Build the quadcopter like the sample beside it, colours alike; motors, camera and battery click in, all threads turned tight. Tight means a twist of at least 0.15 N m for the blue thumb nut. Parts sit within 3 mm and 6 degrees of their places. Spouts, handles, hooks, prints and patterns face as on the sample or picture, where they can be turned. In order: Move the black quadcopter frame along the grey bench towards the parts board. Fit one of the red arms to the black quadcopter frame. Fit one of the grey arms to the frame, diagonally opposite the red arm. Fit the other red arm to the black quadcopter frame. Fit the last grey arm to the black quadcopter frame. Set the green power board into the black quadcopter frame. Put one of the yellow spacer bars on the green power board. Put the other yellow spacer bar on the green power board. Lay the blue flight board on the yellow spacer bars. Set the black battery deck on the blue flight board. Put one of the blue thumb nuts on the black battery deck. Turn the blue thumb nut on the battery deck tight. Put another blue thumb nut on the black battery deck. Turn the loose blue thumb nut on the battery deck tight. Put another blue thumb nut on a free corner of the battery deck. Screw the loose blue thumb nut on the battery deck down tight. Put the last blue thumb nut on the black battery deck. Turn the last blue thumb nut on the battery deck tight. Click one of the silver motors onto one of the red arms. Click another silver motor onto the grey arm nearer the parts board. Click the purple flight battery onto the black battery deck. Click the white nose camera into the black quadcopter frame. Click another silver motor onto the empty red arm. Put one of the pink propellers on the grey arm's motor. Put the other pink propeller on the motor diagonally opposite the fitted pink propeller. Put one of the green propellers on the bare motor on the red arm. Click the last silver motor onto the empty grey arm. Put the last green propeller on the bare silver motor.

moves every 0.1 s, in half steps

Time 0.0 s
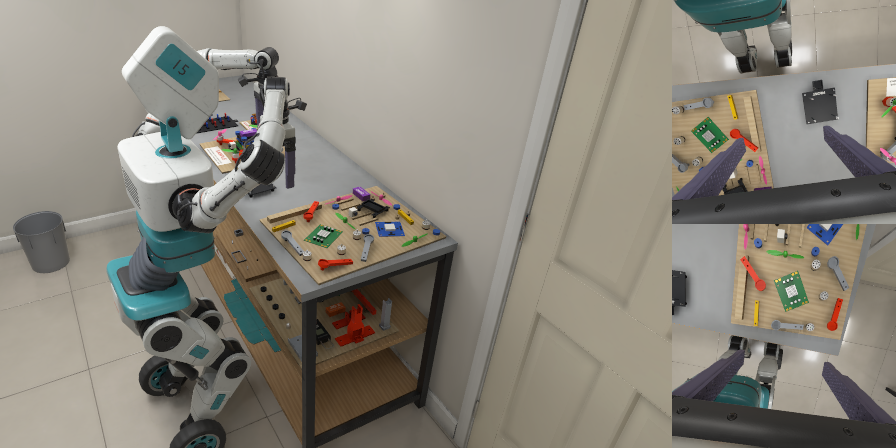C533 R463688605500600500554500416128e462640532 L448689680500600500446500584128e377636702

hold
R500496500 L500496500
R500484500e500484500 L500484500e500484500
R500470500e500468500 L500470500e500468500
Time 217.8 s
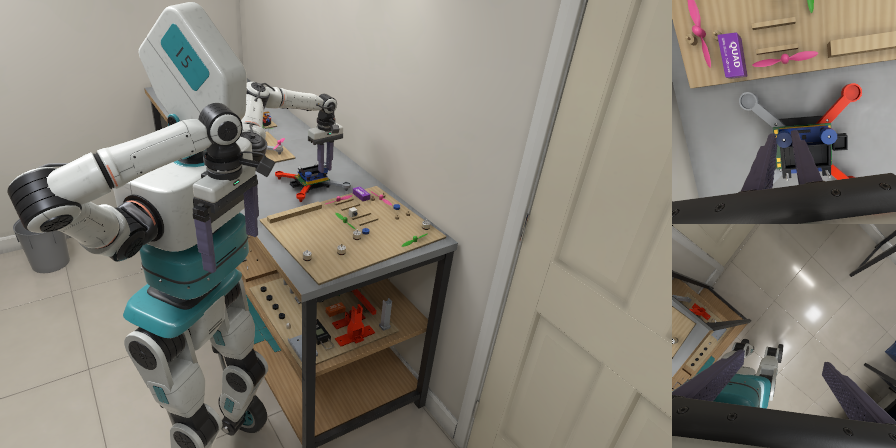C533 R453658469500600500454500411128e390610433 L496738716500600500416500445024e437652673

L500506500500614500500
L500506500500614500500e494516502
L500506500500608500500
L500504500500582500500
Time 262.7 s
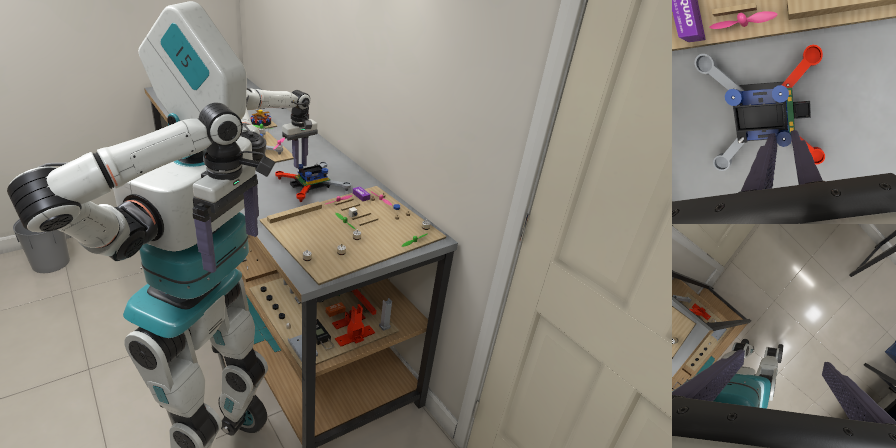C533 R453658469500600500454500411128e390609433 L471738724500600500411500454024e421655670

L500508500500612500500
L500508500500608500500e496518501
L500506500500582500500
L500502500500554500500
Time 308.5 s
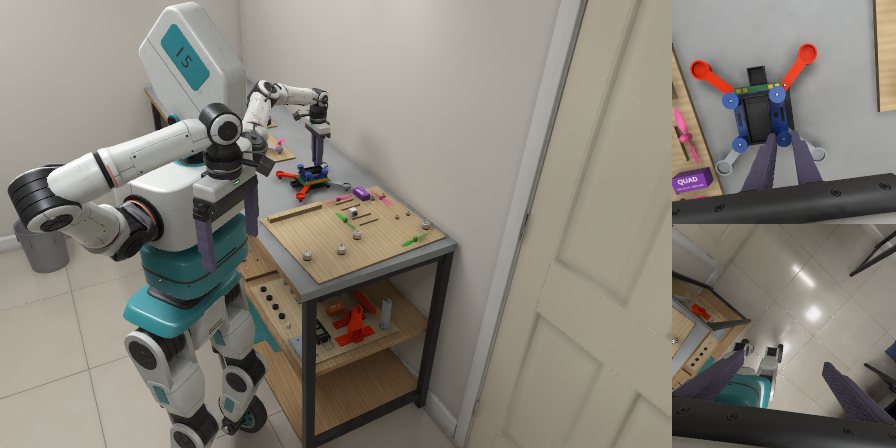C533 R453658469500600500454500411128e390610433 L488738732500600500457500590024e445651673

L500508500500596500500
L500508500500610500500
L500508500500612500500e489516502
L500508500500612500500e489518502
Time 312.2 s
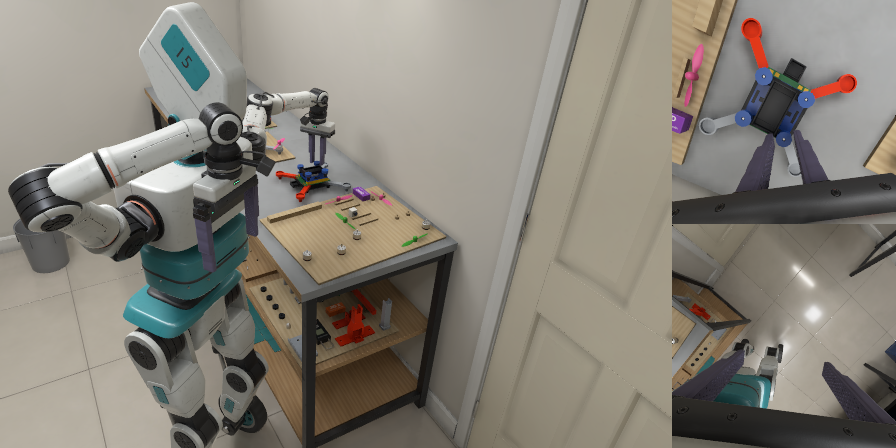C533 R453658469500600500454500411128e390610433 L487738732500600500410500543032e440662674

L500498500500454500500
L500498500500408500500
L500498500500392500500e496500498
L500500500500392500500
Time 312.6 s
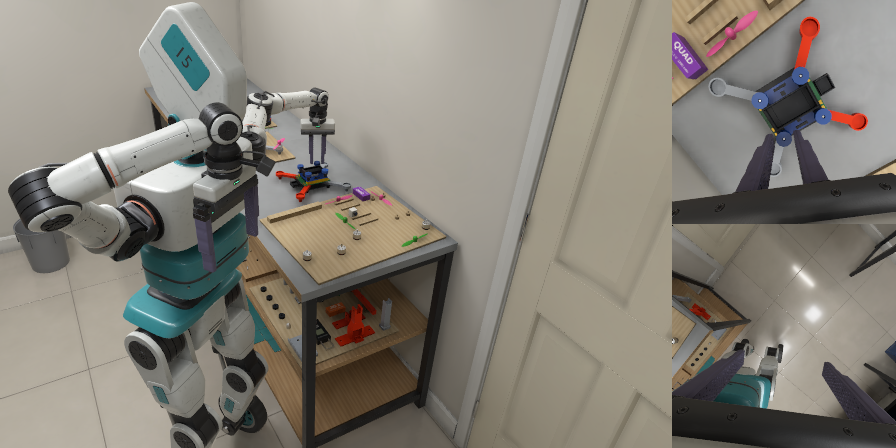C533 R453658469500600500454500411128e390610433 L487738732500600500400500491032e440661674

L500500500500392500500
L500500500500390500500
L502500499502390499500
L500500500500390500500e496500498
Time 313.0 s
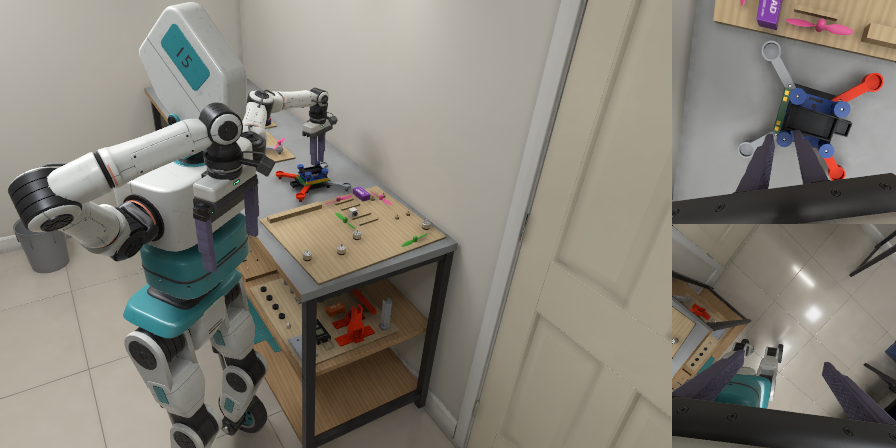C533 R453658469500600500454500411128e390610433 L488738732500600500447500415032e441659674

L498500501500390500500
L500500500500392500500
L500500500500392500500
L500500500500390500500
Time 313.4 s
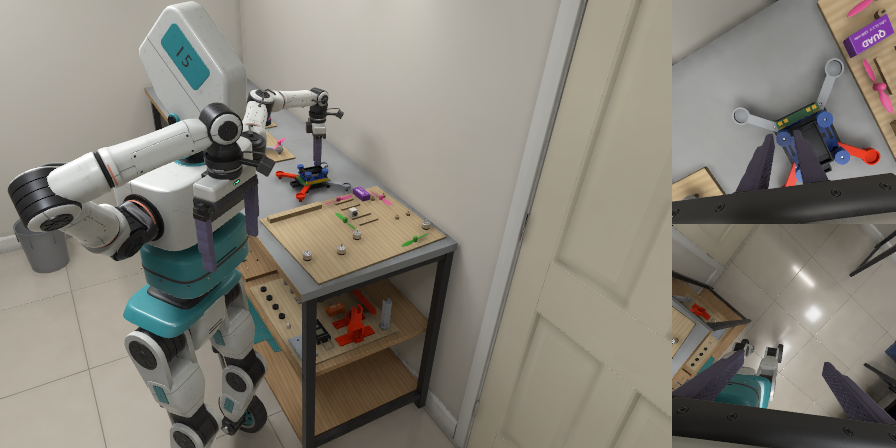C533 R453658469500600500454500411128e390609433 L487738732500600500527500404032e441658674

L500500500500390500500e499498498
L500500500502392499500
L500500500502392499500
L500500500500390500500
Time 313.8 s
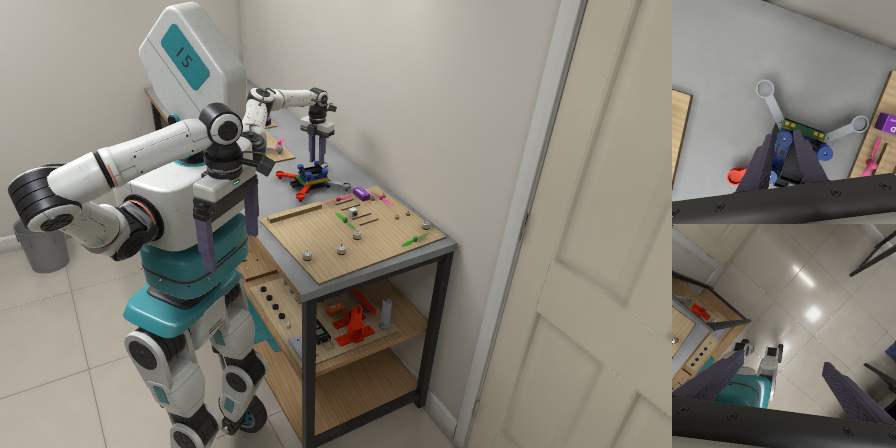C533 R453658469500600500454500411128e390610433 L487738732500600500589500454032e441657674

L502500499500390500500
L500500500500392500500e502494499
L500500500499392498500
L498500501500390500500
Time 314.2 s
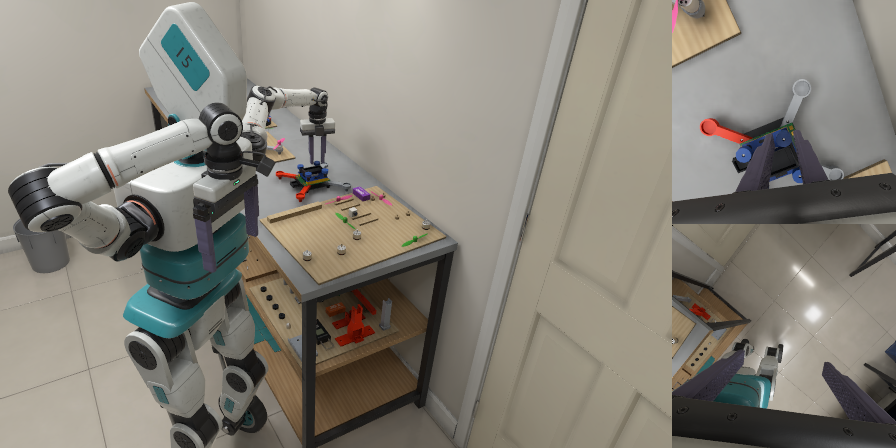C533 R453658469500600500454500411128e390610433 L487738732500600500594500534032e442655674

L500500500500390500500e506492501
L502500499500390500500
L500500500500390500500
L500500500500392500500e504494499
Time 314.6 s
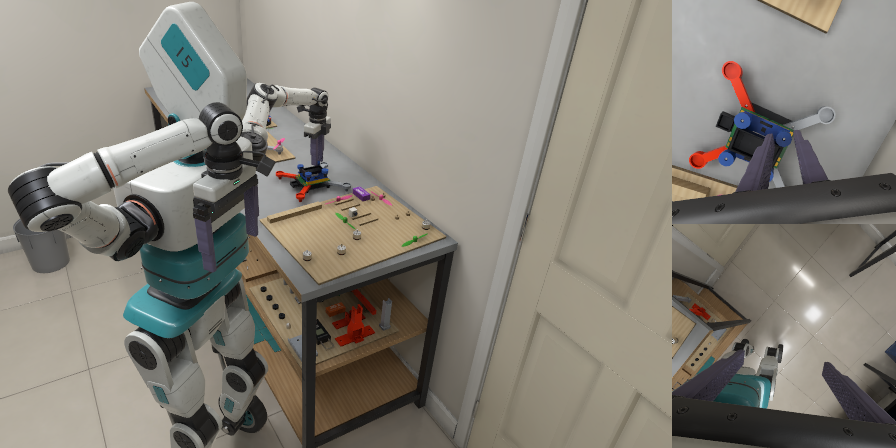C533 R453658469500600500454500411128e390610433 L488738732500600500548500588032e443653673

L500500500500392500500
L500500500500390500500
L498502501500390500500
L500502500500398500500e506492498
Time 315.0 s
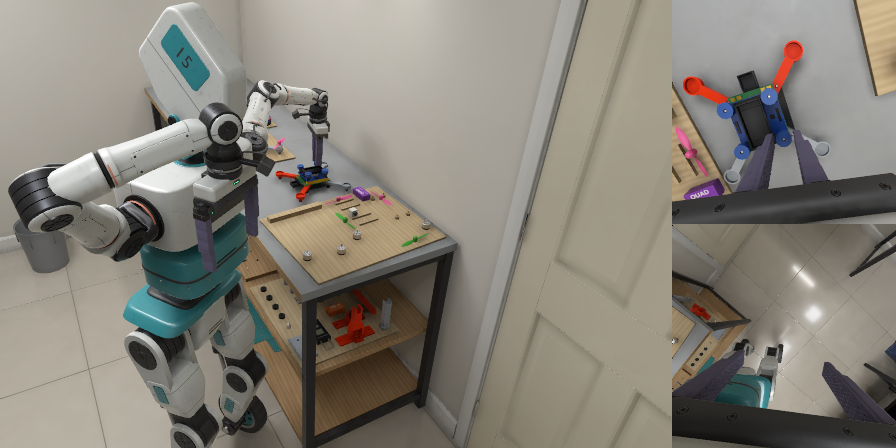C533 R453658469500600500454500411128e390610433 L487738732500600500469500595032e444651673

L500502500500438500500
L500500500499478498500
L500500500
hold
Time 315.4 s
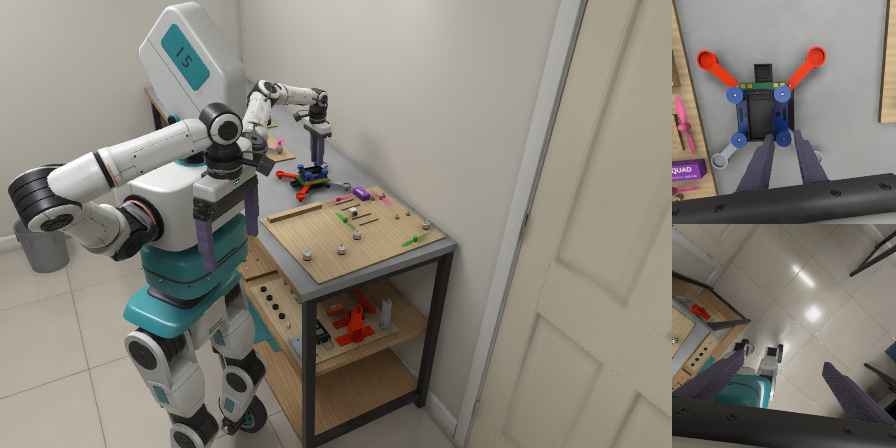C533 R453658469500600500454500411128e390610433 L487738732501600500443500582032e445651673

L500500500500502500468
hold
hold
hold
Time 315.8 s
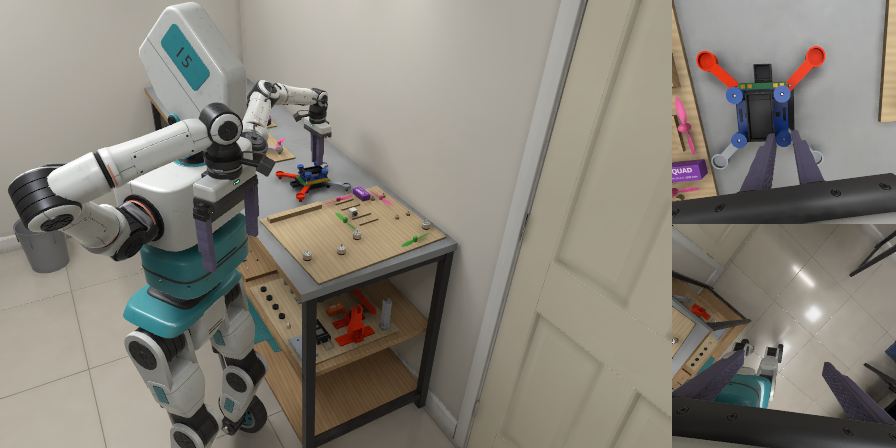C533 R453658469500600500454500411128e390610433 L488738732501600500444500583024e445651673

hold
hold
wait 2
L500506500500516500500
L500510500501536502500
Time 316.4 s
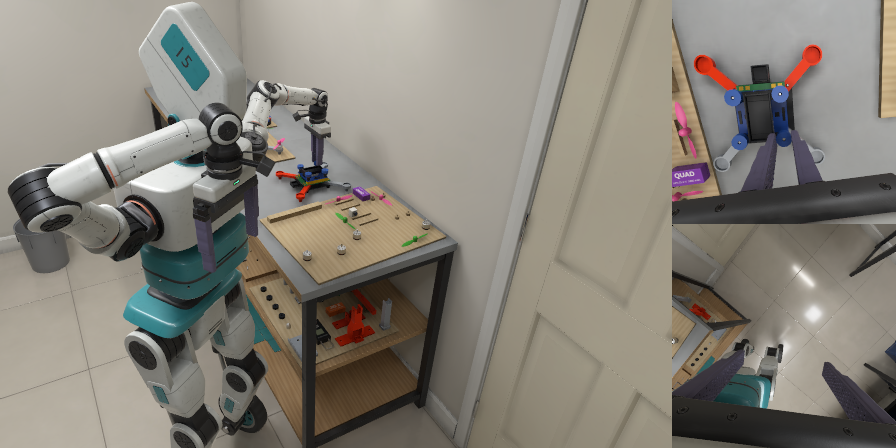C533 R453658469500600500454500411128e390610433 L488738732501600500451500587024e445651673

L500510500501568502500
L500510500501596502500
L500510500501610502500e489516502
L500510500501612502500e489518502
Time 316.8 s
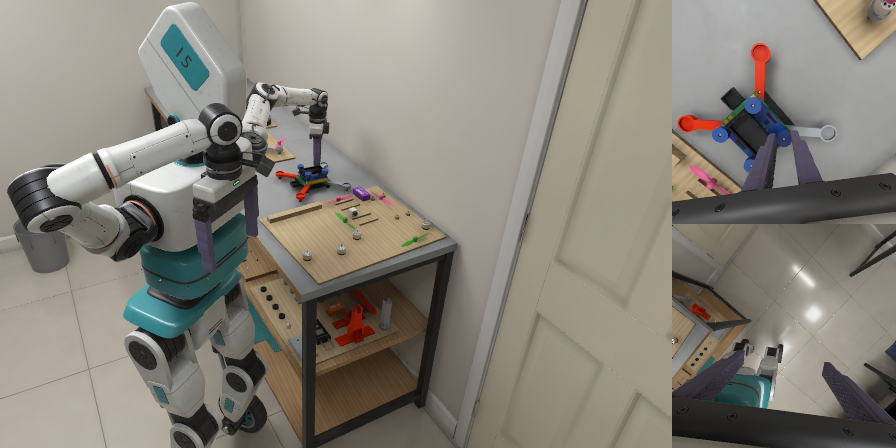C533 R453658469500600500454500411128e390610433 L488738732500600500508500600024e444653673

L500510500500610500500e491516501
L500510500500610500500
L500510500500612500500
L500510500500612500500
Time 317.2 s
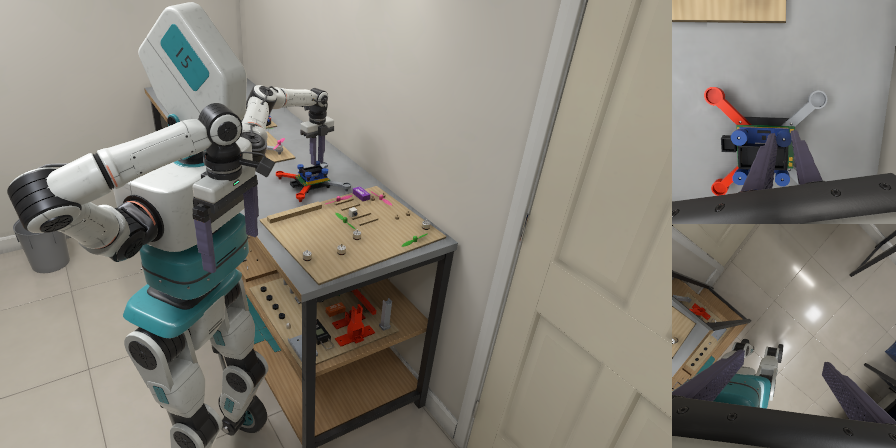C533 R453658469500600500454500411128e390610433 L487738732500600500585500553024e443655674

L500510500500612500500
L500510500500612500500e493512500
L500510500500612500500e490516500
L500510500500610500500e493512500
